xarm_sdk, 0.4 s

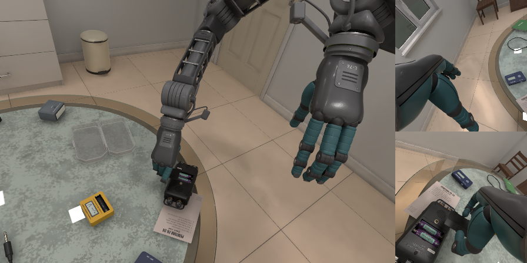R 398 -307 71, -2 0 -100, 88 48 -2, 20, tips 16 23 107, 17 70 108, 6 45 63, -10 43 56. L 384 -58 379, 0 -1 -100, -89 -45 0, 96, tips 15 12 123, 21 -106 124, 4 -106 125, -13 -107 122. Camera 720 -44 620, -64 -39 -67, -63 76 16
right.set_servo_cartesian([397.5, -307.3, 71.1, -179.0, -0.6, 118.7])
right.set_gripper_position(174)
right.move_thumb(15.6, 22.6, 107.0)
right.move_index(16.9, 69.5, 107.8)
right.move_middle(6.5, 45.0, 62.9)
right.move_ring(-9.9, 42.8, 56.3)
left.set_servo_cartesian([384.5, -58.0, 379.3, 179.8, -0.5, -63.2])
left.set_gripper_position(850)
left.move_thumb(15.0, 12.0, 123.1)
left.move_index(21.1, -105.7, 124.2)
left.move_middle(4.0, -106.2, 125.3)
left.move_ring(-12.6, -106.9, 121.6)

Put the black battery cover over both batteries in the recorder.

right.set_servo_cartesian([390.3, -304.6, 68.6, -179.0, -0.5, 118.7])
right.set_gripper_position(41)
right.move_thumb(15.1, 28.6, 104.7)
right.move_index(18.0, 61.4, 104.7)
right.move_middle(6.5, 45.0, 62.8)
right.move_ring(-9.9, 42.8, 56.2)
left.set_servo_cartesian([384.4, -58.6, 379.3, 179.8, -0.5, -63.3])
